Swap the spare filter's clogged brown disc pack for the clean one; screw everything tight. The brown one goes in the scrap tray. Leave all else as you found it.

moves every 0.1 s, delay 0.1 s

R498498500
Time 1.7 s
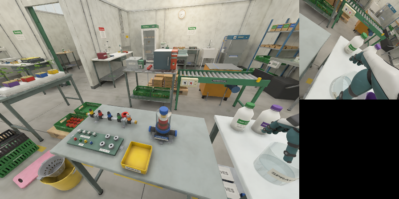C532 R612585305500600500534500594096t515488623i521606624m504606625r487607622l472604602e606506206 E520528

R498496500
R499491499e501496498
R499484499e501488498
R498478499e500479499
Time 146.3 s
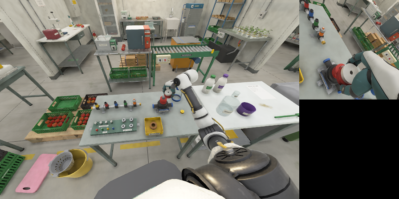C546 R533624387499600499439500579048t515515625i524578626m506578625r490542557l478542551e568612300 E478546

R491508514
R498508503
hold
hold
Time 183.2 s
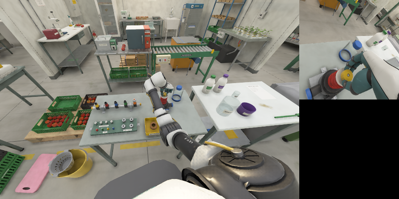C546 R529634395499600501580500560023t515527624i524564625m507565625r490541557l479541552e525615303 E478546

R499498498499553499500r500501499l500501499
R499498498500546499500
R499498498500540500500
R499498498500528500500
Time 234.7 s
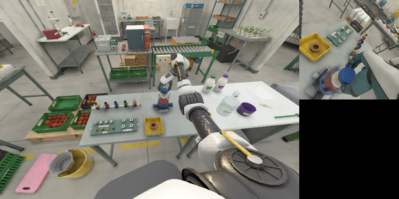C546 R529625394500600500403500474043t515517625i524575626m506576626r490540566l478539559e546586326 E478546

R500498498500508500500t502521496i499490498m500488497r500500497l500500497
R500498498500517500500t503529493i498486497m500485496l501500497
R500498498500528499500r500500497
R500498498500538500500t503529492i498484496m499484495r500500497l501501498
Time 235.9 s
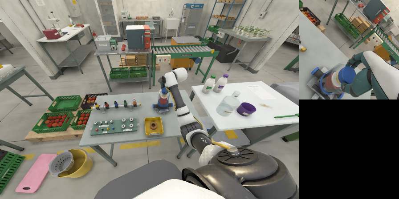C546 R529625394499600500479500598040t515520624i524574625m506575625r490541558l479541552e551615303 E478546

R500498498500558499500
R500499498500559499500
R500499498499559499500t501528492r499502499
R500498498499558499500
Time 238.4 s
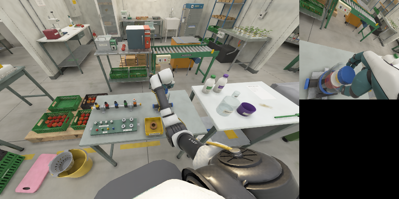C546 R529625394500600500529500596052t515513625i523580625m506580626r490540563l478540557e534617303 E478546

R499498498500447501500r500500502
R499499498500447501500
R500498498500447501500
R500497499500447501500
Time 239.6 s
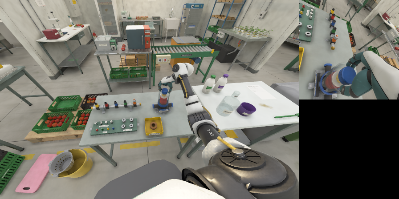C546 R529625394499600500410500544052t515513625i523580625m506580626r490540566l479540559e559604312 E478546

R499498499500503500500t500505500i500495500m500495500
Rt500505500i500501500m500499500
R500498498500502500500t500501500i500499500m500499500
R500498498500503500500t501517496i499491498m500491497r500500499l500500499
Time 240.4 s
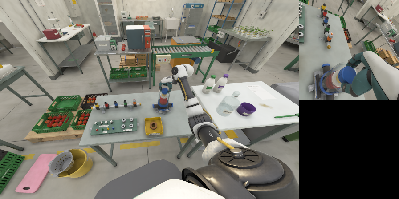C546 R529625394500600499420500559039t514521624i524575625m506575625r490540563l478540557e559607309 E478546

R499498499500551500500l501501498
R499498499500552500500r500500497l501501498
R500498499500553499500m500475491r500501497l500500498
R500498499500552499500
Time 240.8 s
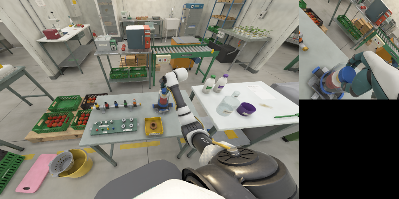C546 R529625394499600499474500597039t515521624i524575625m506575625r490540560l479541555e549616303 E478546

R500498499500553499500r500501497l500500498
R501498499500553499500
R502498498500553499500
R502498497500553499500t515545481i497478494m497474490r500501499l500501499
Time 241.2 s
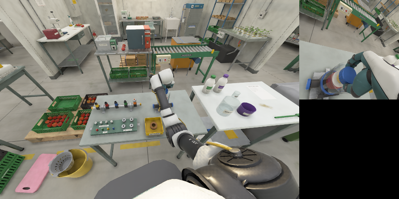C546 R529625394498600500545501589039t507521623i525573625m508576625r490541557l478541552e531616303 E478546

R503498496499553499500t519545481
R504498495498552499500t524545481m496472489r500502499l500501499
R503497494499535499500t528544481i494481494m496472489
R502497494499517499500t532543481i493481494m496471488
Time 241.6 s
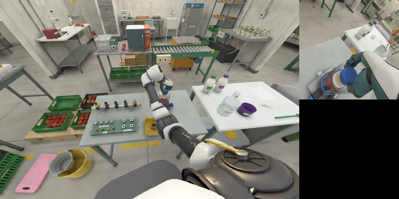C546 R529626394499600501592500539033t497524621i528569625m509576625r490542556l478542551e520606309 E478546

Ri493479493m496475490
hold
Ri493477492m498476490
Rt517523495i496488497m501488496
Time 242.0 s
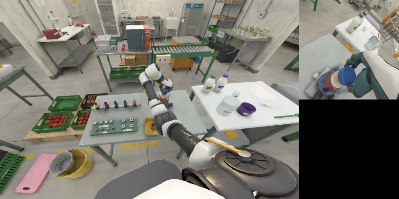C546 R529626394500600501596499528032t499524622i528571625m505572625r490543556l478542551e518604311 E478546

R499496500500501501500t498500500i500499500m502501500
R498496502500500501500t496498499i501500500m501505501
R498496502500499500500t497496499i501502500m501507501
R498493500500497500500t503487500i500508500m501512500r500499502l500499501
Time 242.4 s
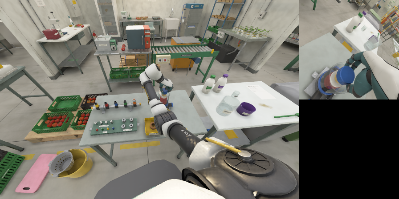C546 R529625394500600501596500527035t499523622i528574625m506572625r490543556l478542551e518604312 E478546

R499488499500495500500t511474501i499522499m501525499r500497503l501497503
R500477498500492500500t512478502i496522499m500521499r500498506l500499504
R501465498500487500500t510488502i496512500m500509500r500499504l500499503
R500456499500483500500t506498501i497501500l500501504
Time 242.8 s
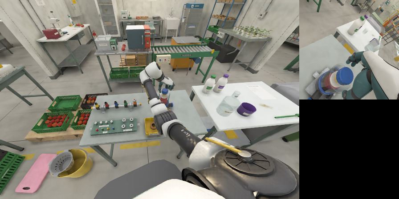C546 R529621394500600501594500533078t508501623i527593625m507595625r490541559l478540554e519604312 E478546

R500454499500482500500t504501501r500500502l501499504
R499460498500485500500l501499504
R499471498500489500500r500500502
R499483499500493500500r500500502
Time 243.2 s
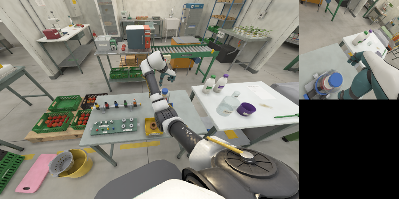C546 R529604394500600501584500554080t514499624i524594625m507595625r490541563l479539558e519601315 E478546

R500492499
Rr500500502
R499498498
R499498498
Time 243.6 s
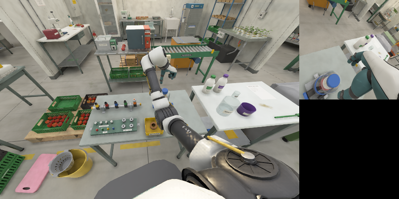C546 R529600394500600501580500559080t514499625i524594625m507595625r491540565l479539559e519599316 E478546

hold
hold
hold
hold
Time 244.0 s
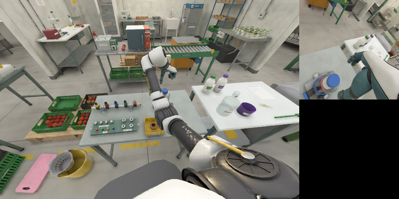C546 R529600394500600501581500559080t514499625i524594625m507595625r491540566l479539559e519599316 E478546

hold
hold
hold
hold
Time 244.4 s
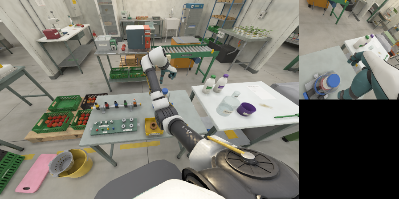C546 R529600394500600501581500559080t514499625i524594625m507595625r491540566l479539559e519599316 E478546

done
